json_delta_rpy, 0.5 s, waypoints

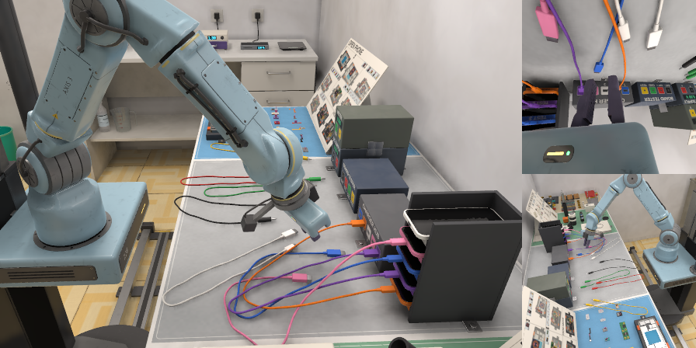R 577 -145 69, 38 19 -91, -45 89 0, 19. Base. Camera 461 -761 532, 4 87 -48, 100 -4 0

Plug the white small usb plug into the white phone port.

{"arm": {"position": {"x": -48.9, "y": 15.5, "z": -9.9}, "rotation": {"roll": 0.3, "pitch": 0.3, "yaw": 7.3}}, "base": {"forward": 0.0, "left": 0.1, "turn_left": 0.0}}
